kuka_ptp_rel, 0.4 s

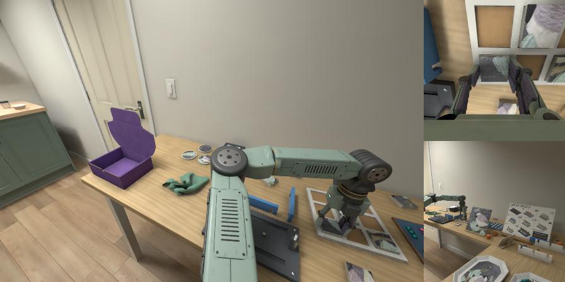R joints -31 103 88 99 77 90 -76, 712 -167 30, 0 0 -100, 14 -99 0, 55. Torso joints 618. Base. Camera 237 42 525, 78 41 -47, 46 -89 0

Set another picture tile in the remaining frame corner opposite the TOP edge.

PTP_REL {A1 -0.18, A2 -0.01, A3 -0.18, A4 0.12, A5 -0.06, A6 -0.11, A7 0.01}
GRIP(66.3)
